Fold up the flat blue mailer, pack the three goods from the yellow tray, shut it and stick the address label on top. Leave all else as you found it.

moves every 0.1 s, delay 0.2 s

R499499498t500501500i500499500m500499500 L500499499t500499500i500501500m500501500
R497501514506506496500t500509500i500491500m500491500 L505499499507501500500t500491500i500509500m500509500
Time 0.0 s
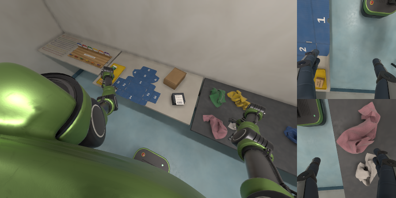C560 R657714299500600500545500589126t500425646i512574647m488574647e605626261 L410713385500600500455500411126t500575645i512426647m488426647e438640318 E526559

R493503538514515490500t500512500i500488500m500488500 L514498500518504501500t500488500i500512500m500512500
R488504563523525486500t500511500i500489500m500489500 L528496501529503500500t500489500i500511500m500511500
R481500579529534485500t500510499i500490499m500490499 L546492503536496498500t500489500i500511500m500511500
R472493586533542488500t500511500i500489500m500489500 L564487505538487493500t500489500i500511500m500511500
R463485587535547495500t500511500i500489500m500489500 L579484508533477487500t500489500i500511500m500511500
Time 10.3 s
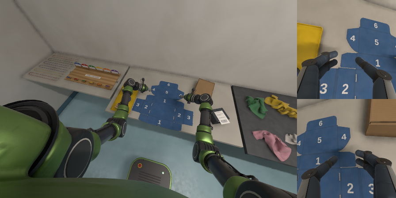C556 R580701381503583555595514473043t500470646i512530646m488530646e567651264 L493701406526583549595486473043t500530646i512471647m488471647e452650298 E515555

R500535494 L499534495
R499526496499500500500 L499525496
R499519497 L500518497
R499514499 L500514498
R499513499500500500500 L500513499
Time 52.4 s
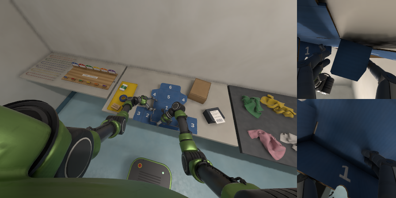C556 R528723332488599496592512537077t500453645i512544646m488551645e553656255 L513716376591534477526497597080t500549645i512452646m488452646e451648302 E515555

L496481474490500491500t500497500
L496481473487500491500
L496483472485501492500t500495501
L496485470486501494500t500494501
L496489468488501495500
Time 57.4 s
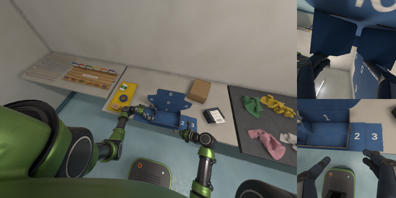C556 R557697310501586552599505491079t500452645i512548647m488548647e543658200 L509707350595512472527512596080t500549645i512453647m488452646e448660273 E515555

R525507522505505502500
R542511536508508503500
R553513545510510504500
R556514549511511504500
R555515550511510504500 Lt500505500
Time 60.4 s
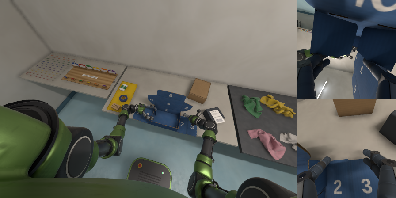C556 R587712346510576564594513469080t500452645i512548647m488549647e557661231 L509707350593512465534512593080t500550645i512453647m488452646e448659277 E515555

Lt500504499
Lt500503500
R502497489502502504500 Lt500507500i500499501m500498501
R505492468506505512500 L500506500m500498500
R509488448509507519500 L501506501i500499500m500498500
R511484435512509523500 Lt500508499
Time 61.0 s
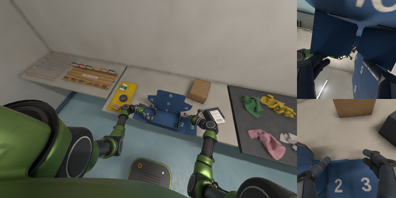C556 R587711346510576564594514469079t500452645i512548647m488548647e556661230 L509707350593512465534512593081t500550645i512452647m488451647e448659277 E515555

R508488431512510524500 Li500501500
R501497430512510522500 L500506502
R494509432512507520500 L500506502
R487520434511503519500 Li500503501
R483529438512500518500 Lt500508499i500504501
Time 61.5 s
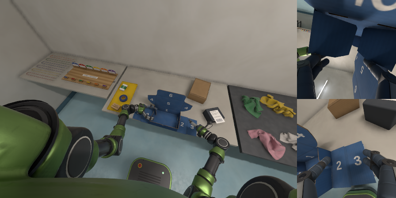C556 R590707324498568574582543463079t500452645i512548647m488548647e545661217 L509707351593512465534512593085t500551646i512448646m488450647e448659278 E515555

R481536441513500516500
R484544454510503511500 Li500505500
R488554474505508504500 Li500506500
R493560493499511499500
R497560505 Li500505500
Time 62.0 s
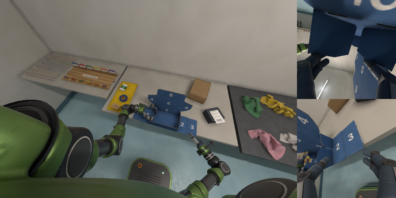C556 R584717300487553584569565469079t500452645i512548647m488548647e535659216 L509707351593512465534512593086t500551646i512447647m488450647e448658278 E515555

R501552512497506498500 Li500505500
R505541518
R507528524
R508517528 Lt500508498i500504501
R507509526
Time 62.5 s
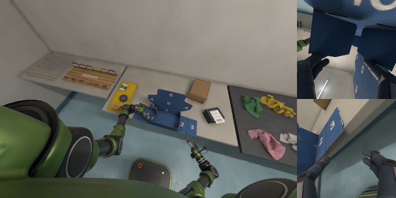C556 R583737300496553585566565462079t500452645i512548647m488548647e541661219 L509707351593512465534512593085t500551646i512450646m488450647e448658278 E515555

R505504518
Li500504501
hold
Rt500499501
hold
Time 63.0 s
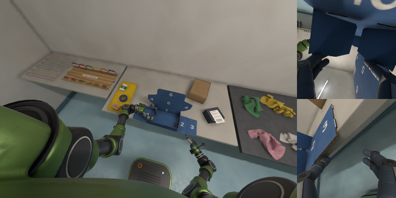C555 R585742308495553584566565463079t500452645i512548647m488548647e549662223 L509707351593512465534511593086t500553645i512450647m488450647e448658279 E515555

Rt500498501 Lt500506500i500503500
R503496506
R503486507498501500500t500497501 L500507503
R504472508498500501500
R505458509497497503500t500495500 L501506504t500505499
R502448511497495506500t500492500 L501506504
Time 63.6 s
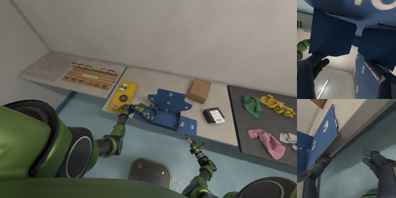C555 R585741308494554584567565463076t500455646i512548647m488548647e549661222 L509707351593512465534511593086t500553645i512450647m488450647e448658279 E515555

R497442514498493508500t500491500 L501506504
R485444513499491508500t500493500 L501507503498500501500t500502500
R478444513501490507500t500493499 L500507500t500501500i500502500
R474440516503490503500i500486500
R468443521504490500500i500477501 Lt500502500i500502501
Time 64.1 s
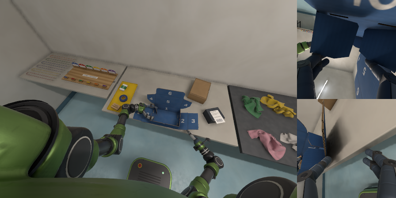C556 R584725310484556581564569466084t500453646i512560647m488548647e543661217 L509707352593512465534511593088t500554645i512450647m488450647e447658278 E515555

R473455529505491498500t500502500i500479501
R487470534506494496500t500504500i500495500
R504482540506498496500i500502501 Lt500501500
R517491544505500496500t500503500 Lt500498500i500502500m500502500
R522497547504501498500 Lt500494500i500505500m500505500
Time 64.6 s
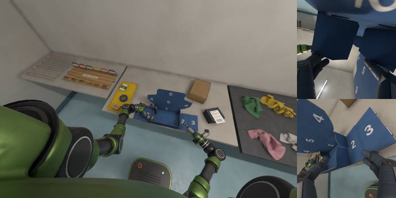C556 R575705319474552581566571476080t500449645i512544646m488548647e542660214 L510707352593512465534512593087t500553646i512448647m488450647e448658279 E515555

R525500549503502498500 Lt500490500i500507500m500507500
R521502542503502499500 Lt500492500m500504500
R514501528 Lt500496500i500505500m500501500
Lt500500501i500502500m500498500
Lt500502500i500501500m500497500
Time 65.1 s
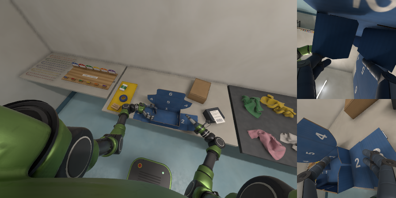C556 R582703336476549584569570479079t500451645i512547647m488548647e553662224 L509707352593512465533512594077t500547645i512451647m488455647e448658279 E515555

Lt500503500m500497500
Li500500501m500497500
Lt500502500
hold
Li500501500m500499500
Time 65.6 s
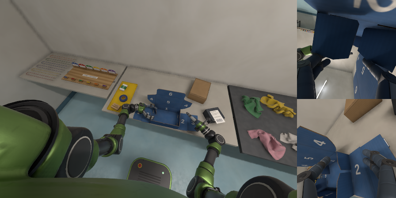C556 R584703339477548585569570479079t500451645i512547647m488548647e555662227 L509707352593512465533512594080t500549645i512450647m488452647e448658279 E515555

R500500499 Lt500502500
Lm500499500
hold
R499500499
hold
hold
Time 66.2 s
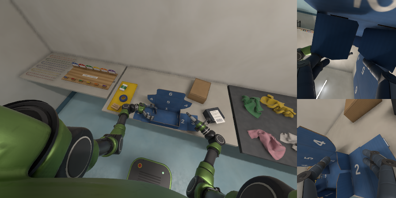C556 R584703339477548585569570479079t500451645i512547647m488548647e555662227 L509707352593512465533512593083t500549645i512448647m488451647e448658279 E515555

R506499485493503515500 L501506499499500500500
R514498470486507529500 L501506500500499500500
R520497456480509542500 L502506501501498500500
R522498451477511548500 L502506501501497500500
R523501451476512549500 L502506501501497500500
R522507454474514549500 L502506502501497500500
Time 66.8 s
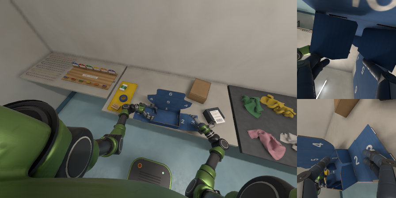C556 R588703331468551580545582465079t500451645i512547647m488548647e554662225 L510707353593512467532512594083t500549645i512447646m488451647e448658279 E515555

R523512457473515548500 L502506502502497500500
R522517460472516546500 L502506502
R520525467475514539500 L501506501502498500500
R516532476480511531500
R512541488487507520500
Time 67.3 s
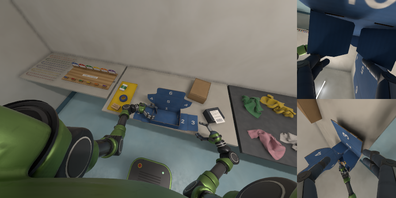C556 R596706313449550570483574435079t500451645i512547647m488548647e551662223 L511707354595513470529510595082t500547646i512446646m488451647e448659278 E515555

R507548498
R504553505
R500553509
R492542510
R483528510
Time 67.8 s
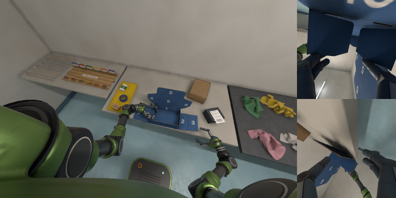C556 R599723310443547568462558428079t500451645i512547647m488548647e557661227 L511707354595513471528510595082t500547646i512446646m488451647e448659277 E515555

R476515510
R473507509
R479503506
hold
hold
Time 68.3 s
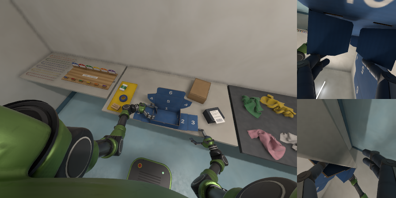C556 R593732313443548567463558428079t500451645i512547647m488548647e561661229 L511707354595513471528510595082t500547646i512446646m488451647e448659277 E515555

R498500501
hold
hold
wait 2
R499490501499498499500
R499479503499496498500 L499506500
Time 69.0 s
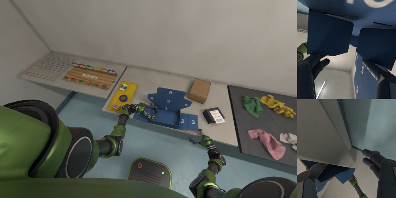C556 R591732314444548567463558428079t500451645i512547647m488548647e559661228 L511707354595513471528510595082t500547646i512446646m488451647e448659277 E515555

R497469504499494496500
R495464505501493493500 L499506501
R489459507505492486500 L498506501
R483457510510491478500
R480460513518488469500
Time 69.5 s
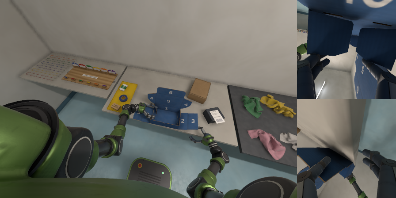C556 R590724315442551564470559425079t500451645i512547647m488548647e556662226 L511707354595513471528509595082t500547646i512446646m488451647e448659278 E515555

R480467515525486462500
R481474518529483459500
R482477520531482457500
R479479523531481456500t500499500
R478479526529481456500
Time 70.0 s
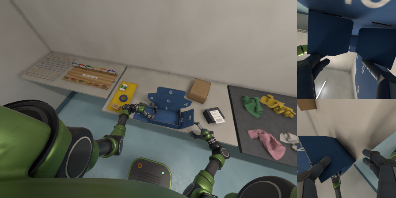C556 R583711320455557569513580442078t500452645i512547647m488548647e549661221 L511707355595513471528509595081t500547646i512446646m488451647e448658278 E515555

R483482530525484461500
R493485534520488469500
R504490538515493479500
R514494541510496487500t500498500
R519499542506499493500
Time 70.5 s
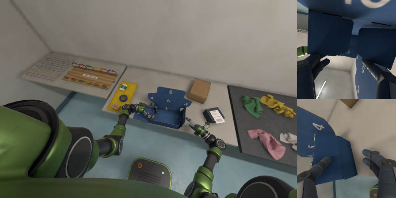C556 R578704331468552579563574477078t500452645i512547647m488548647e551662222 L511707355595513471528509595081t500547646i512446646m488451647e448658278 E515555

R520501540504501496500
R515502530
hold
hold
R501500502500501500500
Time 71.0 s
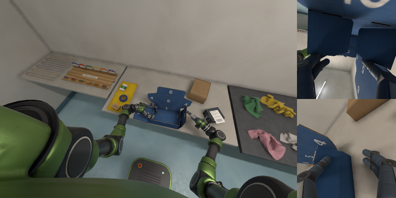C556 R584703345471548583570570484079t500451645i512547647m488548647e560661233 L510707354595513471528509595081t500547646i512446646m488451647e448658278 E515555

hold
hold
R490498501t500504500i500496500m500496500
R480495502t500512500i500489500m500488500
R471493503t500512500i500489500m500488500
R467493504t500512500i500488500m500488500
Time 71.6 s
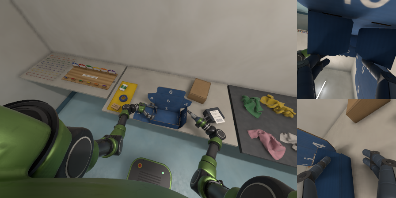C556 R585703346472548583570570483078t500452645i512547647m488547647e561661234 L510707354595513471528509595081t500547646i512446646m488451647e448658278 E515555

R466494506t500501500i500499500m500499500
R466497506t500509499i500493499m500493499
R467501507500500498500t500519495i500485497m500485497
R468506507500500496500t500529490i500476494m500476494
R475511506499500493500t500526490i500477494m500477494
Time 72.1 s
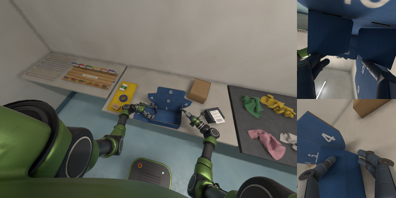C556 R574701348473548583570569483053t500466645i512535647m488535647e556661230 L510707354595513471528509595081t500547646i512446646m488451647e448658278 E515555

R482515505498500490500t500486505i500507502m500506502
R488518504496500485500t500474509m500514505
R490520504495500479500t500467509m500517505
R488521504492500473500t500473505m500519506
R486523504491500469500t500481502m500524507 L500507500500500500500
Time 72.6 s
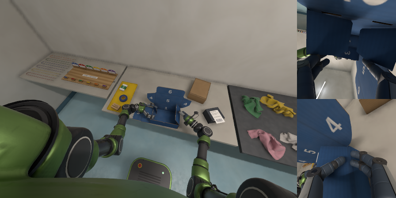C556 R566703350478552583576562482019t500482642i512523645m488515642e554662227 L510707355595513471528509596083t500548645i512446646m488451647e448658278 E515555

R485525503490499467500t500489501m500527508
R485528503489499466500t500505499i500497500m500518509
R489524506491500465500t500522496i500490498m500500502
R494514504492500464500t500533491i500482495m500479494
R497515501492501464500t500533489i500479493m500472491 L499506498
